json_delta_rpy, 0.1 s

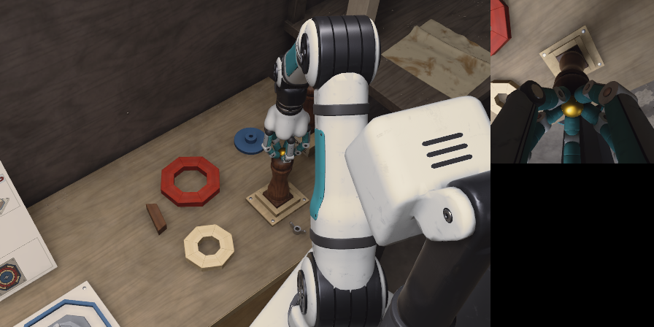R 403 -385 205, 0 1 -100, -99 14 0, 19, tips 0 -17 147, 17 -5 146, 10 14 146, -11 14 146, -16 -6 147. Base. Camera -62 455 1311, 36 -52 -77, -80 -59 3

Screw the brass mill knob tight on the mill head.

{"arm": {"rotation": {"roll": -0.2, "pitch": 0.4, "yaw": -10.7}, "grip": 0.03}}
